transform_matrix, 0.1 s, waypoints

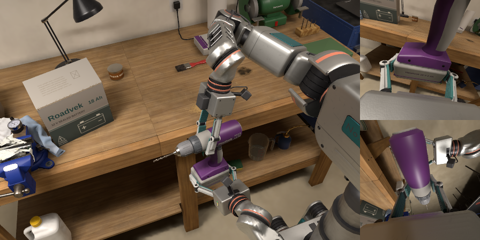R 450 -262 204, 28 16 -95, -11 99 13, 55. L 434 -278 28, 12 -95 -29, -99 -12 -1, 113. Camera 667 284 886, -18 -69 -70, -94 32 -7
right matrix: -0.952 -0.110 0.284 0.450 -0.067 0.985 0.157 -0.262 -0.297 0.130 -0.946 0.204; gripper: 0.055
left matrix: 0.026 -0.993 0.119 0.434 -0.289 -0.121 -0.950 -0.278 0.957 -0.010 -0.290 0.028; gripper: 0.113

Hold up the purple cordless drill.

right matrix: -0.953 -0.098 0.285 0.449 -0.054 0.986 0.159 -0.262 -0.297 0.136 -0.945 0.207; gripper: 0.045
left matrix: 0.024 -0.993 0.114 0.431 -0.289 -0.116 -0.950 -0.280 0.957 -0.010 -0.289 0.029; gripper: 0.103
